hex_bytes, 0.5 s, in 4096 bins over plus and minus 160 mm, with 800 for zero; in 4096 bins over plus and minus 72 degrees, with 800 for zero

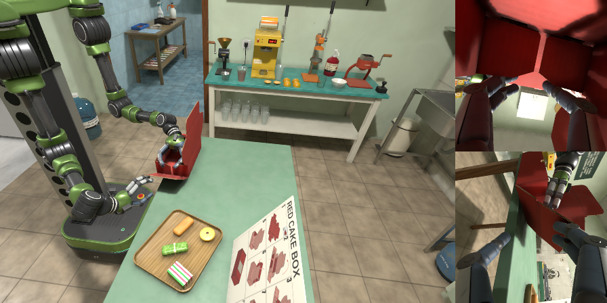R -293 720 674, 66 8 75, 6 -100 5, 69, tips 0 -43 145, 12 43 146, -12 42 146. L -224 676 772, -11 37 -92, 99 12 -7, 38, tips 0 27 144, 12 -29 146, -12 -27 145. Base. Camera 1534, 2 61 79, 100 -4 0

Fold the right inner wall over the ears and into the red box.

7F67D67E68047FB7FB7468008008008007EA80080080080074B7F15EC7E58F87FD9AB8008478118007D48028007CA805800800800
